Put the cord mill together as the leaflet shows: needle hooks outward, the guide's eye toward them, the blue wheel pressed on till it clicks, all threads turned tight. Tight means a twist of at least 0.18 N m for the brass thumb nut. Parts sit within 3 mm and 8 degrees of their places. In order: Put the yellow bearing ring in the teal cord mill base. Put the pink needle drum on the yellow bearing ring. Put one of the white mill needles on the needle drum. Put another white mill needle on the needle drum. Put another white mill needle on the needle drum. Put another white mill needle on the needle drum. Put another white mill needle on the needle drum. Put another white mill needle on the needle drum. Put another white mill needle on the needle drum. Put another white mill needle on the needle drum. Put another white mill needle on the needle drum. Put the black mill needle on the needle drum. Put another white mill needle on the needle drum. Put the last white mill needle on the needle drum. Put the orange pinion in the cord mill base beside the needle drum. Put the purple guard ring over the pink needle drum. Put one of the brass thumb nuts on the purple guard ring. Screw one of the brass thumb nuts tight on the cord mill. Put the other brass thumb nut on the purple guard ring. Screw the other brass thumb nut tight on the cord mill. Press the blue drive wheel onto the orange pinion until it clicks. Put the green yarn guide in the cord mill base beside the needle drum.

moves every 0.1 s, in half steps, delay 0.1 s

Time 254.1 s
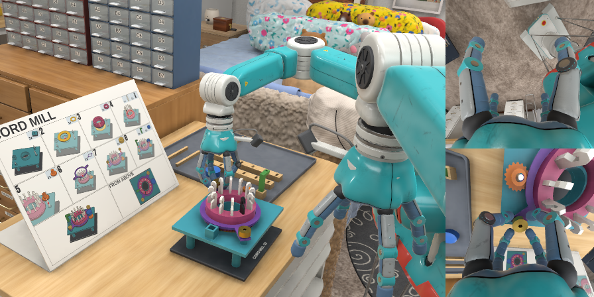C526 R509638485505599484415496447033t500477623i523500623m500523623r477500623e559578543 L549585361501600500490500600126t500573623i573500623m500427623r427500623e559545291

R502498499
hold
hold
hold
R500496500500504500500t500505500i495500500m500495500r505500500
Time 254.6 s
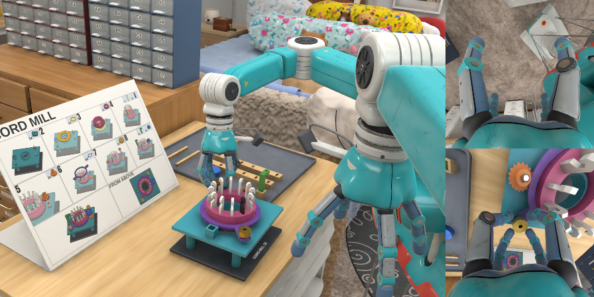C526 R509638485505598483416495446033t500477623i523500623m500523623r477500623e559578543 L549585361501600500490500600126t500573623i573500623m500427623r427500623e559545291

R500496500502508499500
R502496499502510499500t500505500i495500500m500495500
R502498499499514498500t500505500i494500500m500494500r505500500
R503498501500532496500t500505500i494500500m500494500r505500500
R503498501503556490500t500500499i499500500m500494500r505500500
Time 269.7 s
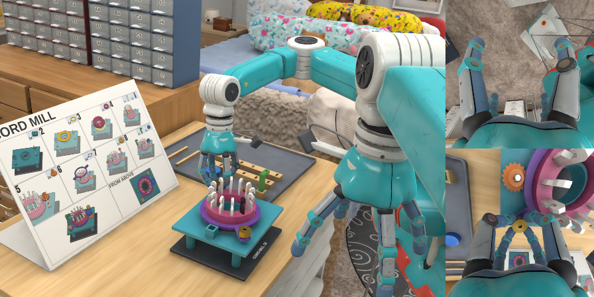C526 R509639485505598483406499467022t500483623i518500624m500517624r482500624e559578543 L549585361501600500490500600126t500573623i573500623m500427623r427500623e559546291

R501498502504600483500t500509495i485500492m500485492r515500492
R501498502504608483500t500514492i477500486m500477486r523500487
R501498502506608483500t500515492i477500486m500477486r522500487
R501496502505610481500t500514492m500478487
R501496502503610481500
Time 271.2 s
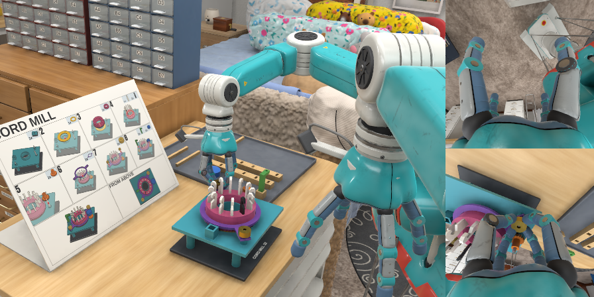C526 R509639485506598484591502542019t500484622i515500621m500516623r483500623e558575543 L549585361501600500490500600126t500573623i573500623m500427623r427500623e559546291

R503496501503610481500
R500496500503610481500
R500496500503610481500m499478487
R500496500503610481500
R500496500503610481500t500513493m499477486e502488499
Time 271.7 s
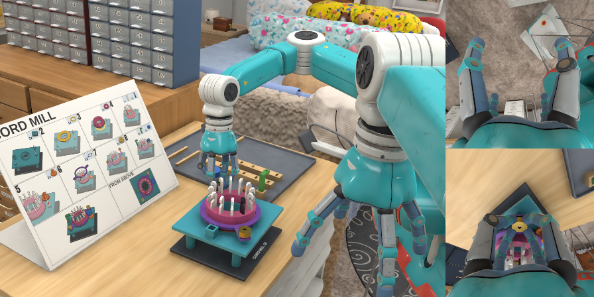C526 R509639485505598483582486444018t500485622i515500622m500517623r483500623e559574543 L549585361500600500490500600126t500573623i573500623m500427623r427500623e559546291

R500496500504608483500
R500496500503610481500
R501496502503608481500
R501498502504600483500
R500498500503584486500
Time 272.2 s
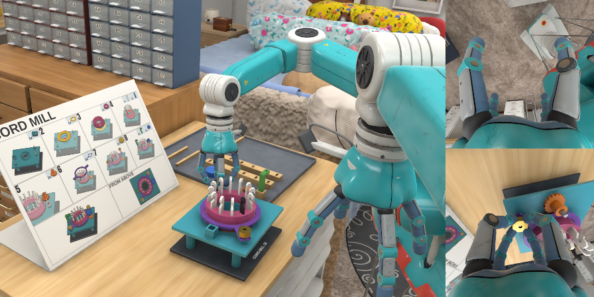C526 R509639485505599484495484401019t500485622i516500623m500517623r484500623e558572543 L549585361501600500490500600126t500573623i573500623m500427623r427500623e559546291

R501498502501552491500
hold
hold
hold
hold
R502498499500500500500t500509495i483501491m500481489r516501491
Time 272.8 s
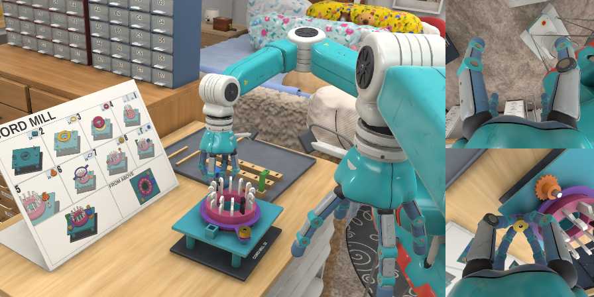C526 R509639485505599483465486407019t500485622i517500623m500517624r484500622e558572543 L549585361501600500490500600126t500573623i573500623m500427623r427500623e559546291

R502498499499492503500t500503499i494500498m500493498r506500498
R503498501498470505500t500499500i501500500m500501500r499500500
R503498501497446510500t500498500i502500500m500502500r498500500
R502498499496422512500t500497500i503500500m500503500r497500500
R502498499495404515500t500496500i504500500m500504500r496500500
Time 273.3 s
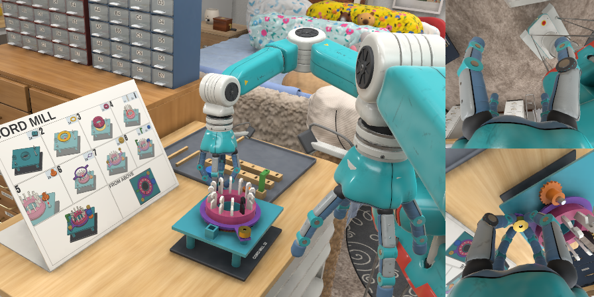C526 R509639485505598483496483401023t500483622i519500623m500519624r482500623e559573543 L549585361501600500490500600126t500573623i573500623m500427623r427500623e559546291

R500496500496406517500m500503500
R500496500497418514500t500499500e500498500
R502498499499450507500t500499500i502500500m500502499r498500500
R502498499t500498501r498500500
hold
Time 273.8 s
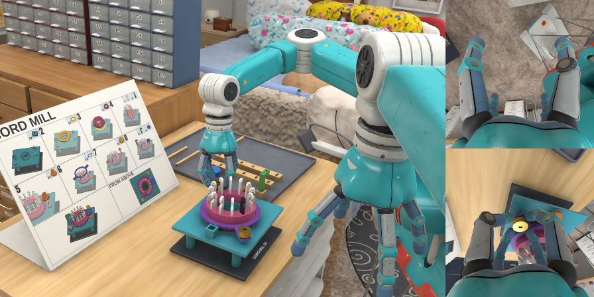C526 R509639485506598483560483422030t500479622i522500624m500523624r479500623e558573543 L549585361500600500490500600126t500573623i573500623m500427623r427500623e559545291

Rt500498501
Rt500503500i495500499m500496500r504500500
Rt500504500i494500499m500495500
Rt500505500i494500500
Rt500504500i495500500m500495500r505500500
Rt500504500i496500500m500495500r504500500
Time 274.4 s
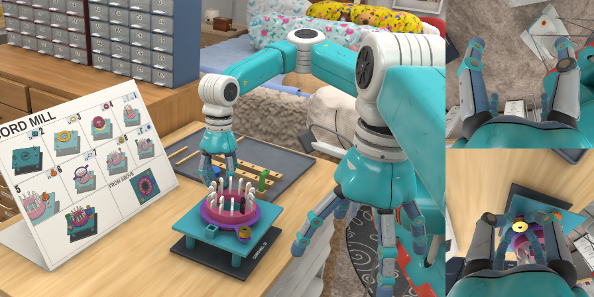C526 R509639485506598483559483421024t500482623i518500623m500519623r481500623e558573543 L549585361501600500490500600126t500573623i573500623m500427623r427500623e559545291

Rt500505500i499500500m500497500r505500500
Rt500505497i491500496m500492496r508500496
Rt500510494i483500491m500483491r516500491
R502498499500502500500t500515491i476500486m500476486r522500486
R502496499499518498500i478500487m500478487
R503496501500536496500
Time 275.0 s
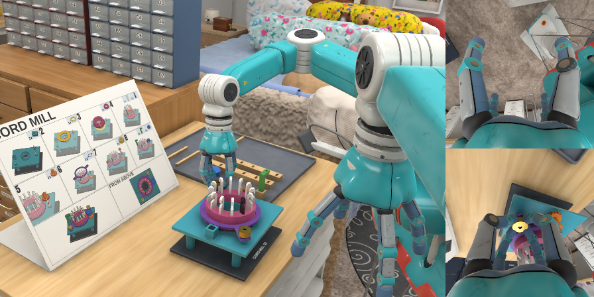C526 R509639485505598483555483418019t500485622i516500623m500517623r484500623e559573543 L549585361501600500490500600126t500573623i573500623m500427623r427500623e559546291

R501496502503554492500r521500488
R500496500504566490500
R500496500502566488500
R499496496501556491500t500511493
R497496497500534496500t500510494i481500489
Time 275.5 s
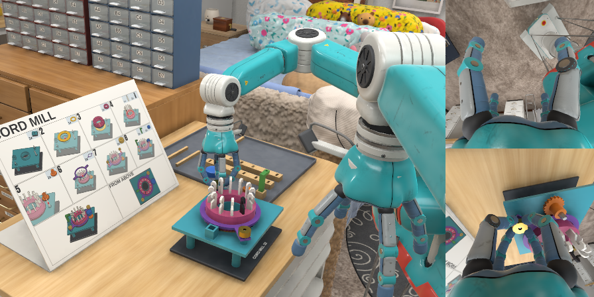C526 R509639485505598483505483402019t500487622i515500622m500519623r483500623e559573543 L550585361500600500490500600126t500573623i573500623m500427623r427500623e559545291

Rm500475485r523501486
hold
R500496500500502500500i479501488m500476486r522501487
hold
hold
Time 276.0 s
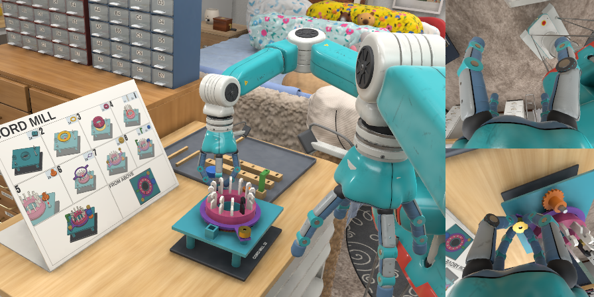C526 R509639485505598483500483401019t500486622i515500623m500518623r483500622e559573543 L549585361501600500490500600126t500573623i573500623m500427623r427500623e559545291

R500496500500512500500
R500496500501524497500i479501488r522501487
R500496500500530496500i479501488r521501488
R500496500500530496500i479501487r521501487
R500496500501522497500i479501488r521501488
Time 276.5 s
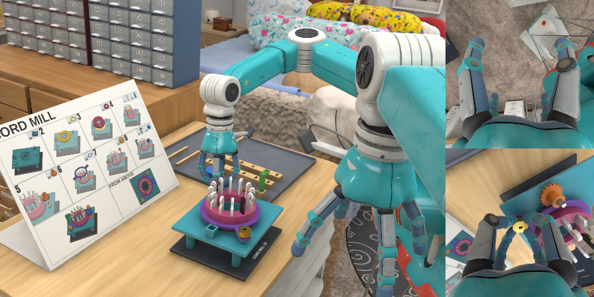C526 R509639485505598483481485403019t500485622i515500623m500517623r484500622e559573543 L549585361501600500490500600126t500573623i573500623m500427623r427500623e559545291

Ri479502488r521502488
Ri479502487r521502488
Ri479502487r521502488
Rt500509495i483501491m500482490r516501491
Rt500503499i494500498m500494498r506500498
Rt500499500i501500500m500501500r499500500
Rt500498500i502500500m500502500r498500500
Rt500497500i503500500m500503500r497500500
Rt500496500i503500500m500504500r496500500
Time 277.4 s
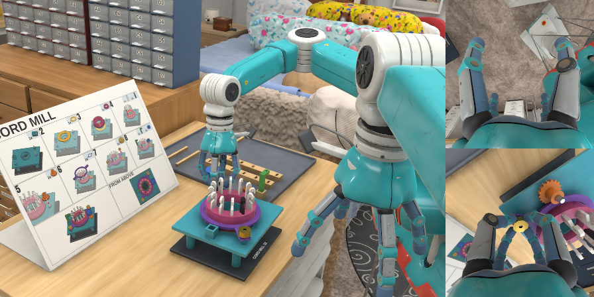C526 R509639485505599484477485404023t500483622i518500623m500520623r482500623e559573543 L549585361501600500490500600126t500573623i573500623m500427623r427500623e559545291

Rt500495500i506500499r495500500
Rt500496501i504500500
Rt500497501i503500500
hold
R501494502
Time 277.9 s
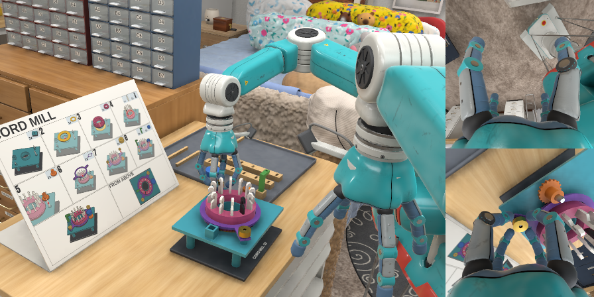C526 R509639485505599484477485404033t500477623i523500623m500523623r477500623e559573543 L549585361501600500490500600126t500573623i573500623m500427623r427500623e559546291

R501480502500498500500t500499500
R500466506500490500500
R499464529503464501500
R496472553508436503500
R495494567509418507500
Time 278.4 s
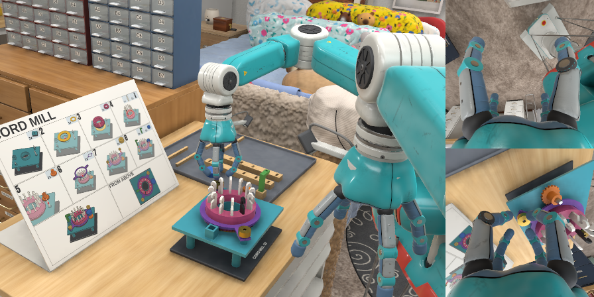C526 R508632491507599488503487401034t500476623i523500623m500523624r477500623e560570544 L549585361501600500490500600126t500573623i573500623m500427623r427500623e559545291

R495514573508410510500e519494510
R496524575508408510500e522494511
R496524575506408510500
R494524576504408511500
R494524576503408512500
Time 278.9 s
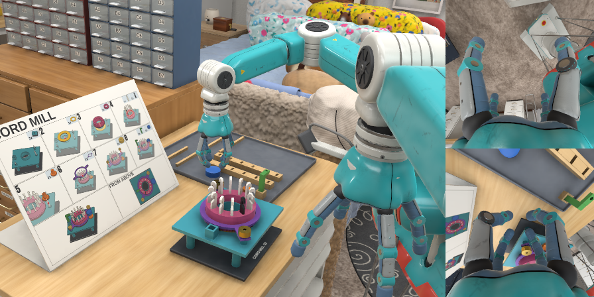C526 R506638512503600498577496437034t500476623i523500623m500523624r477500623e567569547 L549585361501600500490500600126t500573623i573500623m500427623r427500623e559545291

R494524576500408511500
R494526576498408512500
R494530571496412510500
R496532564497424508500
R499532539498452505500
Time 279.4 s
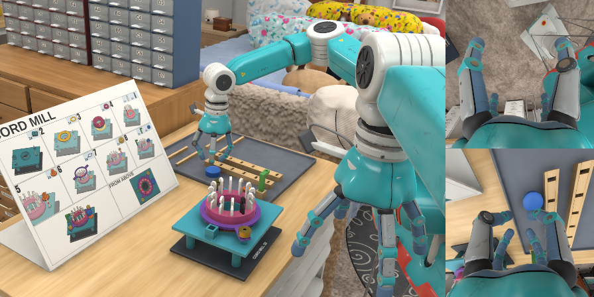C526 R503647531497600494599504512034t500476623i523500623m500523624r477500623e573570549 L549585361500600500490500600126t500573623i573500623m500427623r427500623e559545291

R500526515499478503500
R501514502
R502504499
hold
hold
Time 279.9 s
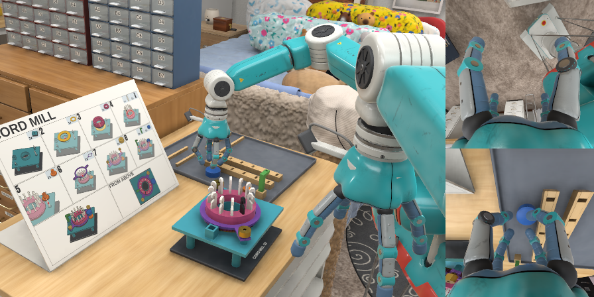C526 R503651533496600493598505521034t500476623i523500623m500523624r477500623e572572549 L549585361501600500490500600126t500573623i573500623m500427623r427500623e559545291

hold
R500500500t500492500i509500500m500509500r491500501
R500504500t500489500i512500500m500512500r488500501
R502508499t500490500
R503510501
R503512501
R502516499503500501500
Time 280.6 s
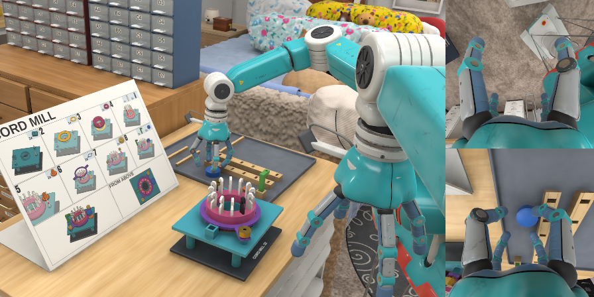C526 R503654533496600493598505521056t500465623i534500623m500534624r466500624e572573549 L549585361501600500490500600126t500573623i573500623m500427623r427500623e559545291

R502518499
R501518497500500500500
R498512494
R494504491
R494498490
